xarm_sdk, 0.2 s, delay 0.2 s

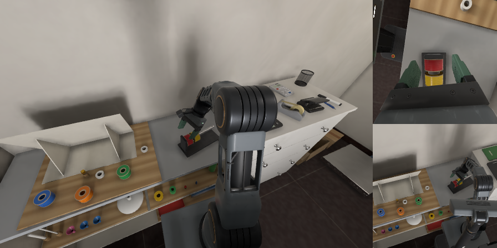R 460 2 144, -13 50 -85, 90 42 11, 70. Base. Camera 17 142 658, 67 -21 -71, -30 -95 0
arm.set_servo_cartesian([459.7, 2.0, 143.6, 172.4, -30.5, 118.8])
arm.set_gripper_position(632)
base.move(0.0, 0.0, 0.0)

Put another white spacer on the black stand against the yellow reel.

arm.set_servo_cartesian([443.6, 82.8, 153.4, 166.9, -17.3, 131.6])
arm.set_gripper_position(590)
